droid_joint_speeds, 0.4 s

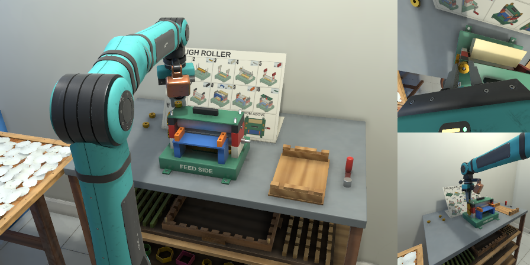R joints 11 -4 102 0 82 162, 609 -109 178, 0 1 -100, 11 -99 -1, 23. Base. Camera -545 -185 737, 86 1 -50, -2 -100 -5

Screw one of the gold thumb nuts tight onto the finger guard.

[0.00, 0.01, 0.00, 0.01, 0.00, 0.02, 0.65, 0.000, 0.000, 0.000]
